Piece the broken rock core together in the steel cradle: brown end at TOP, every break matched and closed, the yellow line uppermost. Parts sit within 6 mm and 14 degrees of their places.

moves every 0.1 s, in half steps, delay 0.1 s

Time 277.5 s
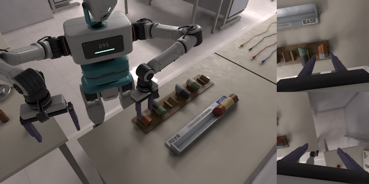C545 R423655350500600500406500465128e364603393 L504695404499600499422499437062e561615453

L499548496
L499540498
L499528498500500500460
L499518498500500500460
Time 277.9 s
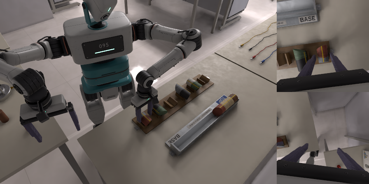C545 R423655350500600500406500465128e364603393 L504706403499600498423498437062e561620451

L500510500500500500460
L500504500500500500460
L500500500500500500490
L500502500500500500490
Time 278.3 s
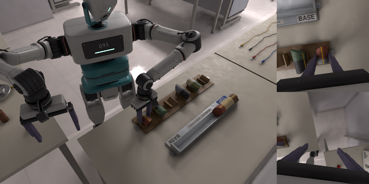C545 R423655350500600500406500465128e364603393 L504707403499600499423498437047e560621451

L500502500500500500490
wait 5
L500488500
L502472499
L504448499498494501500
L513430501500486500500
L536438502500470500500
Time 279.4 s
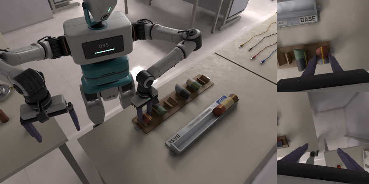C545 R423655349500600500406500465128e364603393 L505702403499600498424498435047e561618452

L561460503500456500500e523476540
L590480503500448500500
L611490505500446500500
L619496506502446499500
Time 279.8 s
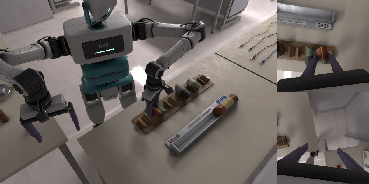C545 R423655349500600500406500465128e364603393 L521692404499600498452498412047e569614465

L621498505500446497500
L624498506500446497500
L624498506499448498500
L624500506500448500500e514504537
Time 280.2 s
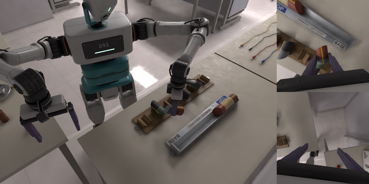C545 R423655349500600500406500465128e364603393 L548692405500600498492498400047e575617477

L621502505502446499500
L620502503500446497500
L619504506500448497500
L611502505500448497500
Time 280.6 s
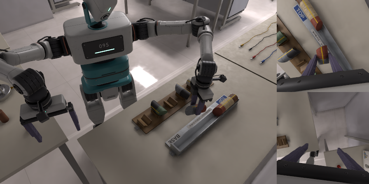C545 R423655349500600500406500465128e364603393 L576693406501600499533499406047e577619481

L593502503500450497500
L564502501499464498500
L536500499499478498500
L516498498500490497500
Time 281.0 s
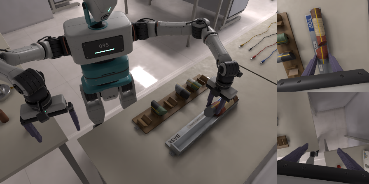C545 R424655349500600500406500465128e364603393 L594694407501600500561499421047e577621480

hold
L497498500500500500500
hold
L500498500
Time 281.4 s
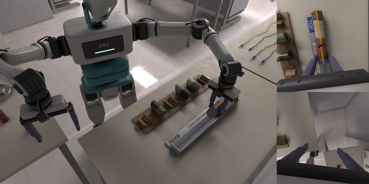C545 R424655349500600500406500465128e364603393 L595694407502600500563499423047e577621480

L500506500
L497516500
L498532501
L500546500
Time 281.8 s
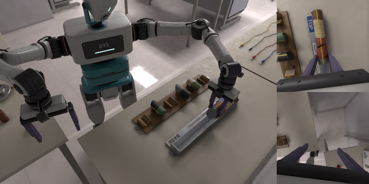C545 R424655350500600500406500465128e364603393 L595696407502600500563499423047e577621480

L500544500
L500532500
L500518500
L501510502
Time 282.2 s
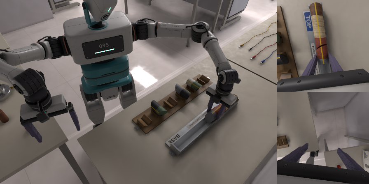C545 R424655349500600500406500465128e364603393 L595706407501600500563499423047e577625479

L502504503
L506502505
hold
L502498503
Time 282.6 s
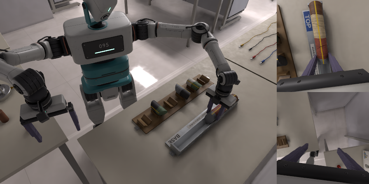C545 R424655350500600500406500465128e364603393 L596707407502600500563499423047e577626479

hold
hold
hold
L501502502500498500510
L501502502500498500508
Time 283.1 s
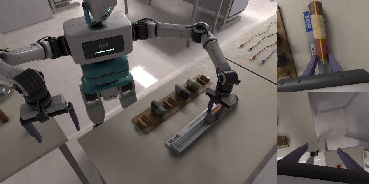C545 R423655349500600500406500465128e364603393 L596707407501600499563499423047e577626480

L502500503502500499500
L501500502
L499494498e497488500
L499484498
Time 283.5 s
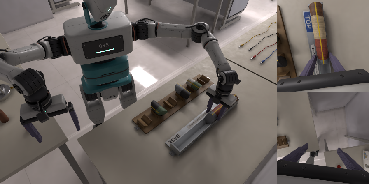C545 R424655350500600500406500465128e365603393 L596707408502600500564499423055e577626480

L497466500
L498446501500502500500
L494440509497514500500
L488452521495534496500
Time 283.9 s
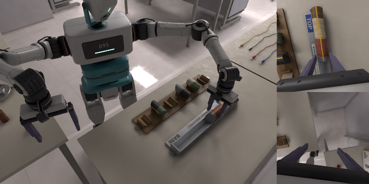C545 R424655350500600500406500465128e365603393 L596700408502600499563498423055e577622480

L477470536492552496507
L465482554490562497500
L457490567490564497500
L451492573490564500500
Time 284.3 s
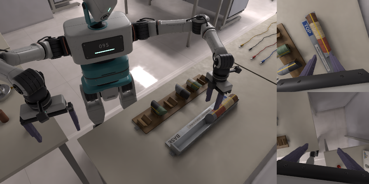C545 R424655349500600500406500465128e365603393 L591692416503600492531492405055e580622495

L449496577490566503500
L448498579490566503500
L448500579491566504500
L448504579492566506500
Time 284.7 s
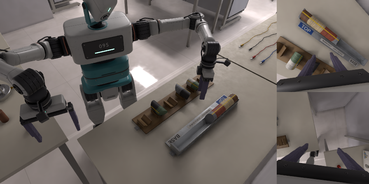C545 R424655350500600500406500465128e365603393 L578690435497598482476482405062e578632524

L451506573490564507500
L456506566491564509500e471536560
L465506554496556508500e479528539
L475506535497538507500
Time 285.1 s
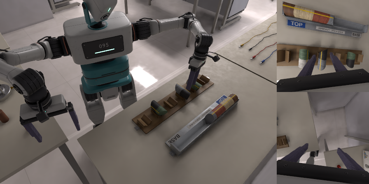C545 R423655350500600500406500465128e365603393 L569691449485597479439475425062e573638536

L487504519499522506500
hold
hold
hold
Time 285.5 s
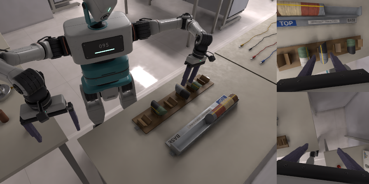C545 R423655350500600500406500465128e364603393 L566692454478596481426471439062e571640540

L496512498
L494526495
L493540490500502500500
L489548488
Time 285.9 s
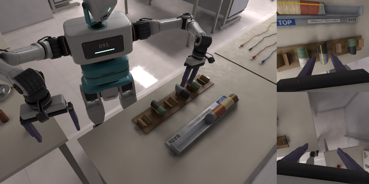C545 R423655350500600500406500465128e364603393 L565696453478596482426471439062e571639539

L490546490
L491536491500500500500
L494524495
L496514498500498500460
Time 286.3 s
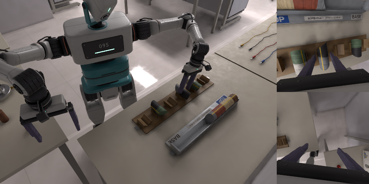C545 R423655350500600500406500465128e364603393 L563705451478596482425471440062e572638537

L498506501500500500460
L498502504500500500460
L497500502500500500460
L500502503500500500490
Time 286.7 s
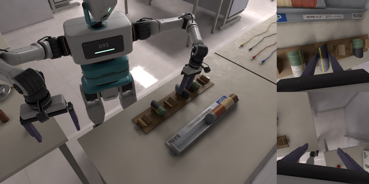C545 R423655349500600500406500465128e364603393 L562706451478596482426471439047e572638538

L500500503500500500490
L500500503500500500490
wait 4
L501488504
L503472505
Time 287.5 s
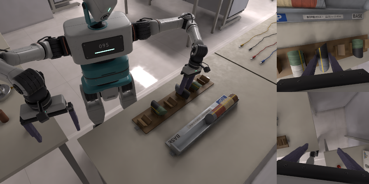C545 R423655349500600500406500465128e364603393 L562706451478596482426471439047e572638538

L507448500502506499500
L509430496504516495500
L513438476506534488500
L518458456510552483500
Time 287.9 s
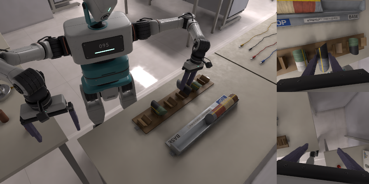C545 R424655350500600500406500465128e365603393 L564695451479597486420475446047e575635532

L520478432511560480500
L523488418507562478500e523442383
L524494409504562478500
L527494407498562477500
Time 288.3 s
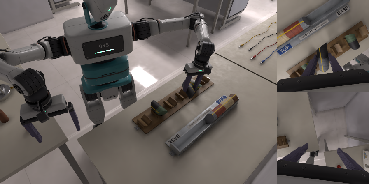C545 R424655349500600500406500465128e365603393 L568691437489599500402489481047e580626513

L526498408497562478500
L525498407494562477500
L525500407491562477500
L526500408489562478500
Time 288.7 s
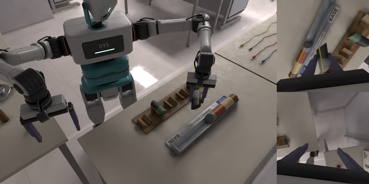C545 R424655349500600500406500465128e364603393 L574691414509600498407509535047e579619488

L524502419488560479500e491492467
L522502431486556483500
L516498450488544489500
L509500471493528493500
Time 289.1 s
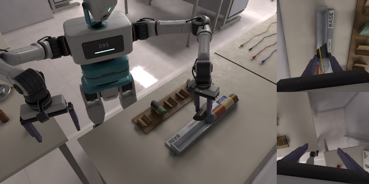C545 R424655349500600500406500465128e364603393 L578692398518597485430523567047e577618482

L505498487494512495500
hold
hold
L501496502500500500500
